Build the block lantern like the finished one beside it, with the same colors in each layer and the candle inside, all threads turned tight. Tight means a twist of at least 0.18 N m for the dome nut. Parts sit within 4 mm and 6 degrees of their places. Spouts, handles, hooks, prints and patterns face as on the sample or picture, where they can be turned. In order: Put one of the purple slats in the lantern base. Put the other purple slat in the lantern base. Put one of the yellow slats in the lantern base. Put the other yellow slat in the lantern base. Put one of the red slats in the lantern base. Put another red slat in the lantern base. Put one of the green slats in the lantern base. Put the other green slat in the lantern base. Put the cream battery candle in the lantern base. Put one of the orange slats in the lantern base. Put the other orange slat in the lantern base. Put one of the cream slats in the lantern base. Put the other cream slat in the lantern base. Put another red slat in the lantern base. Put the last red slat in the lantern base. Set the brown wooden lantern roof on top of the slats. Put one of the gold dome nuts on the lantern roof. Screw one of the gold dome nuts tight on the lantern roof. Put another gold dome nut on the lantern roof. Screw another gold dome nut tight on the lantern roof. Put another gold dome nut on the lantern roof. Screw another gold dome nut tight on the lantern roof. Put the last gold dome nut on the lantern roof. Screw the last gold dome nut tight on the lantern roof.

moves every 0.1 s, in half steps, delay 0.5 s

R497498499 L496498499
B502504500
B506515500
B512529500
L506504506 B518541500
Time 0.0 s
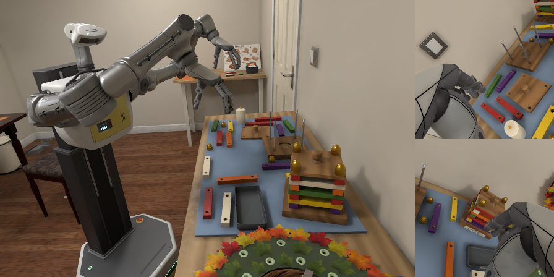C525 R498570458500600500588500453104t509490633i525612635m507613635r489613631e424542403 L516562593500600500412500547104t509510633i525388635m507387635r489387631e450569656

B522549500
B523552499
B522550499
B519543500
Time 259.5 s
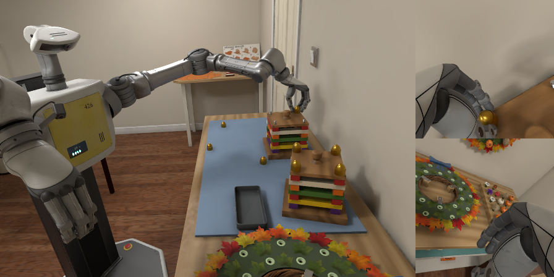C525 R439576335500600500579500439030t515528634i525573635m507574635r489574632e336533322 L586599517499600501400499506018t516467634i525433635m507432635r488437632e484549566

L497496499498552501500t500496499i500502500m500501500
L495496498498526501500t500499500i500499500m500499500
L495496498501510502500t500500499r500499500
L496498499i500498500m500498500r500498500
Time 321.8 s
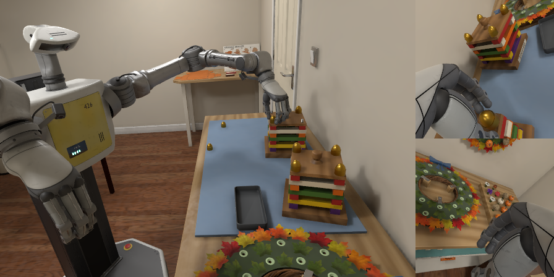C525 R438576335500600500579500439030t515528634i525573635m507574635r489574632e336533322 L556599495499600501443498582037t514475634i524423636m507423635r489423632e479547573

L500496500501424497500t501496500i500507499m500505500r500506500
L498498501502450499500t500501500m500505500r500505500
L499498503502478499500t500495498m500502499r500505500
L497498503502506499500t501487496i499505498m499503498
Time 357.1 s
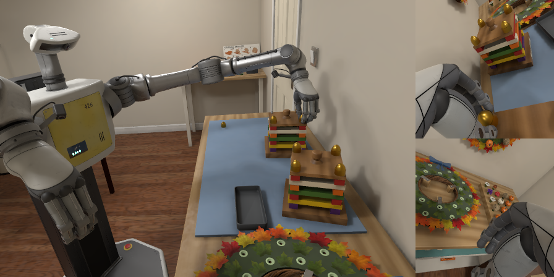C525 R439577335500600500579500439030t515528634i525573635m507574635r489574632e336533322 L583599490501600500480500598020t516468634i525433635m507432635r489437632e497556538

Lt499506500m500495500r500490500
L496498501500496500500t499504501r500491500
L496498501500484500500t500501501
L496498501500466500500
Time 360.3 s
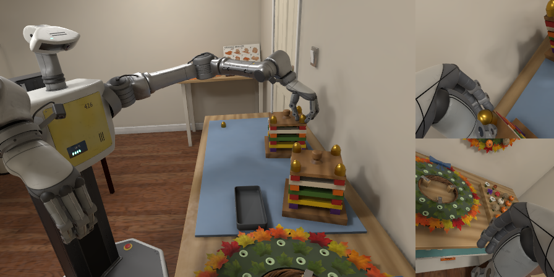C525 R438576335500600500579500439030t515528634i525573635m507574635r489574632e336533322 L583599490499600501415499553019t516466634i525432635m506431635r489436632e491553556

L497496497500518500500t500500501i500499500r500499500
Lt500500499m500499500
L496498499t500499499i500499500m500499500r500498500
Lt500500499i500498500m500498500r500498500
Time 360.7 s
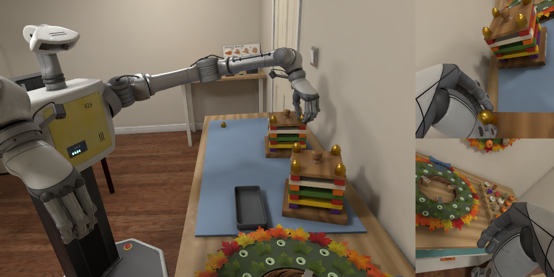C525 R439576335500600500579500439030t515528634i525573635m507574635r489574632e336533322 L583599490500600501467499594019t516467634i525432635m507431635r489436632e496556543

Lt499504499i500494500m500494500r500494500
Lt499506499i500494500r500491500
Lt499505500r500490500
L496498501500494500500t500502501i500498501
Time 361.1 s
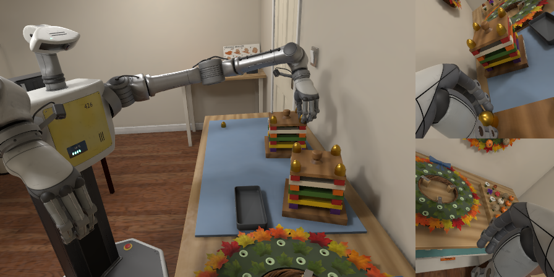C525 R439576335500600500579500439030t515528634i525573635m507574635r489574632e336532322 L583599490500600500483500599023t515470635i525432635m507430635r489435632e498556534

L496498501500482500500i500499501m500499501
L497498503500460500500t500499500i500499500
L499498503499430498500e475488584
L496498501499410498500
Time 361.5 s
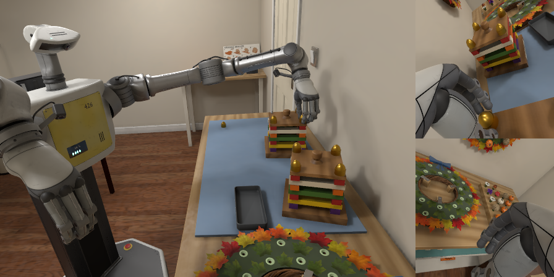C525 R438576335500600500579500439030t515528634i525573635m507574635r489574632e335532322 L583599490500600500484500599034t514475633i525425635m507424635r489427632e498556534

L494496500499402498500
L495496498497402499500
L499500496497402499500
L499500498499400498500
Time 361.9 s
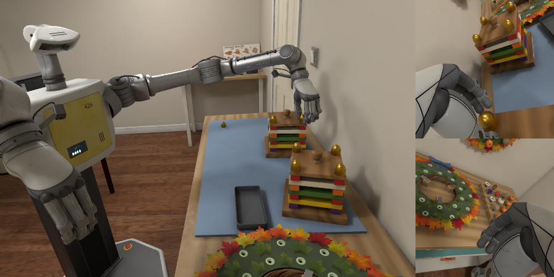C525 R439577335500600500579500439030t515528634i525573635m507574635r489574632e335533322 L584599490499600501462499593036t514475634i525424635m507423636r489422632e494555547

L499498498501398497500
L498496501501398497500t500498500i500501500m500503499r500504500
L498496501502398499500t501495500i500505500m500507499r500507500e528500420
L498496501502404499500t501492500i500508500m500509500r500510500
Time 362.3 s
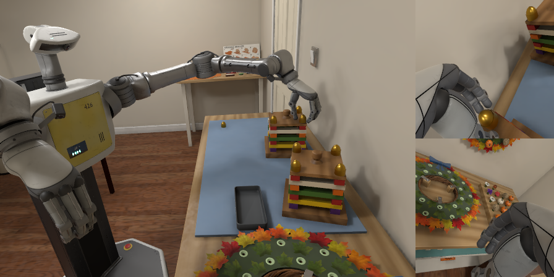C525 R438576335500600500579500439030t515528634i525573635m507574635r489574632e335533322 L583599490499600500415499553036t514475634i525424635m507423636r489422632e490552556

L497496499502422499500t501491500i500510500m500504500r500506499
L498498501503448501500t501497500i500504500m500504500r500505499
L498496501503474501500t500500499i499500500m500501500r500504500
L496498501503498501500t500493498i499503499m500502500
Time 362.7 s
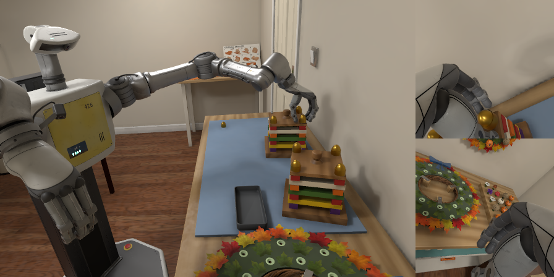C525 R439576335500600500579500439030t515528634i525573635m507574635r489574632e336533322 L583599490500600499404499472034t515474634i525424635m507425635r489425632e495552545

L496498501502526499500t501488497i499505498m500503499
L499498503500554500500t501489497
L499498503500582500500t501489497i500507498m500505498r500501500e479492571
L499498503500602500500t500489497
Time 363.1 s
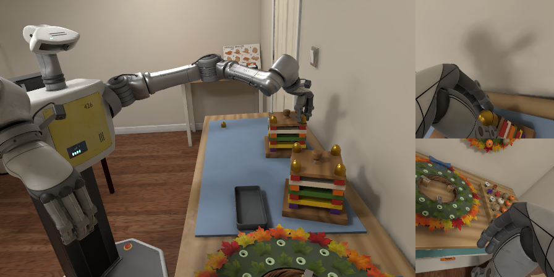C525 R439577335500600500579500439030t515528634i525573635m507574635r489574632e336533322 L583599490500600499428499431021t515468635i525431636m507431635r489433631e498552534

L498498501498612501500t501487497i499508498
L498498501498612501500t501486496i499509498
L497498499497606499500t501485495m500505498
L497498499497600499500t501485495i499509497
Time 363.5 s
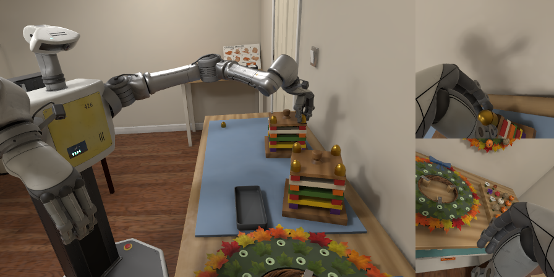C525 R438576335500600500579500439030t515528634i525573635m507574635r489574632e335533322 L583599490500600500413500450020t516467634i524431635m507432635r489436632e495551543

L497496499498596501500t501485495
L499496498498596501500t501485496
L499496498497592499500t501485495
L497496499499584498500t501485496i499508498
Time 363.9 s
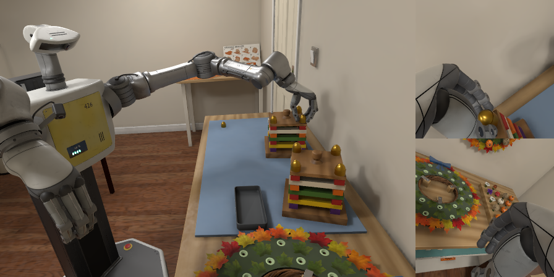C525 R438576335500600500579500439030t515528634i525573635m507574635r489574632e336533322 L583599490499600501404499529019t516467634i525432635m507432635r489437632e490552555

L495496498500562500500t500492498i499504499m500502499
L495496498501536502500t500500499i499500500m500499500
L495498498501516502500t500500499i500499500r500499500
Lt500499500m500498500
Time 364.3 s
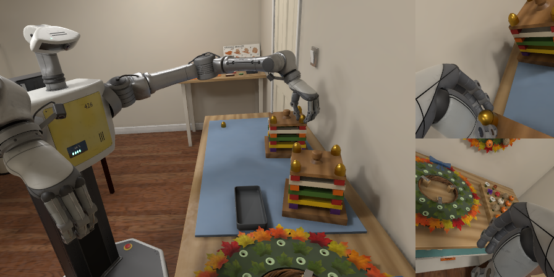C525 R439576335500600500579500439030t515528634i525573635m507574635r489574632e336533322 L583599490500600500446500584019t516467634i525432635m507433635r489437632e494555548

Lt500499500i501498500r500498500
Lt500499500i500497500m500498500r500498500
L496498501502500499500t500503500i500494500m500494500r500494500
Lt499505500i500494500m500493500r500490500
